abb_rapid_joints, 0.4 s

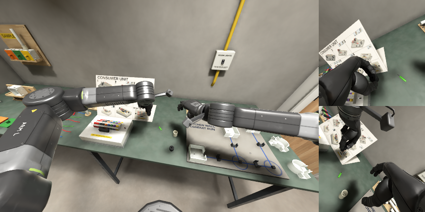R joints 98 41 -100 121 39 -54 68, 484 -46 190, 29 11 -95, 81 49 31, 72, tips 15 3 125, 24 91 125, 6 90 125, -10 40 67, -21 39 60. L joints 92 37 -90 109 54 -93 93, 506 149 166, 0 0 -100, -93 -38 0, 18, tips 15 -31 124, 24 -64 125, 6 -64 125, -10 -43 56, -22 -42 51. Torso joints 327. Base. Head 10 39. Camera 86 14 578, 75 13 -64, 17 -99 0
T_ROB_R: MoveAbsJ [97.6,41.2,-99.9,121.2,39.4,-54.4,68.3], vmax, fine, tool0;
T_ROB_R: g_MoveTo 72.2;
T_ROB_R: Set_thumb [15.2,3.3,124.5];
T_ROB_R: Set_index [23.5,90.5,125.2];
T_ROB_R: Set_middle [6.1,90.4,125.4];
T_ROB_R: Set_ring [-9.8,40.5,66.5];
T_ROB_R: Set_little [-21.4,39.1,60.0];
T_ROB_L: MoveAbsJ [91.5,36.9,-89.7,108.7,53.7,-92.9,92.7], vmax, fine, tool0;
T_ROB_L: g_MoveTo 18.5;
T_ROB_L: Set_thumb [15.0,-30.7,123.7];
T_ROB_L: Set_index [23.5,-64.3,125.2];
T_ROB_L: Set_middle [6.2,-64.0,125.1];
T_ROB_L: Set_ring [-10.0,-43.1,55.8];
T_ROB_L: Set_little [-22.0,-41.6,50.5];
Set_torso [326.9];
Set_base [0.0,0.0,0.0];
Set_head [9.7,39.0];

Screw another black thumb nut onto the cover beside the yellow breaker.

T_ROB_R: MoveAbsJ [96.9,35.6,-106.9,120.4,52.0,-46.8,53.9], vmax, fine, tool0;
T_ROB_R: Set_thumb [15.3,3.4,124.5];
T_ROB_R: Set_index [23.5,90.1,125.1];
T_ROB_R: Set_middle [6.1,90.1,125.4];
T_ROB_R: Set_ring [-9.9,40.5,66.6];
T_ROB_R: Set_little [-21.1,39.1,60.3];
T_ROB_L: MoveAbsJ [91.7,36.9,-89.5,108.8,53.8,-93.1,92.7], vmax, fine, tool0;
T_ROB_L: g_MoveTo 3.6;
T_ROB_L: Set_thumb [15.4,-42.5,120.1];
T_ROB_L: Set_index [22.6,-58.6,123.8];
T_ROB_L: Set_middle [6.0,-58.9,123.3];
T_ROB_L: Set_ring [-10.3,-42.4,56.1];
T_ROB_L: Set_little [-21.5,-41.6,50.9];
Set_torso [325.3];
Set_head [9.6,38.9];
